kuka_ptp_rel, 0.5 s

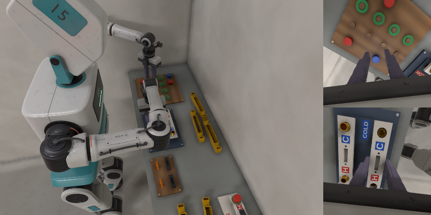R joints 82 -9 -97 85 -98 84 -2, 344 125 63, 0 0 -100, -99 -12 0, 39. L joints 72 88 -78 115 -94 84 -103, 355 429 108, 0 0 -100, 75 -66 0, 39. Torso joints 389. Base. Camera 325 -643 991, 6 68 -73, 99 -10 -2

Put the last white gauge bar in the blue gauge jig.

R: PTP_REL {A1 -1.14, A2 -0.12, A3 -1.16, A4 -0.70, A5 -0.98, A6 -1.12, A7 -0.27}
R: GRIP(29.1)
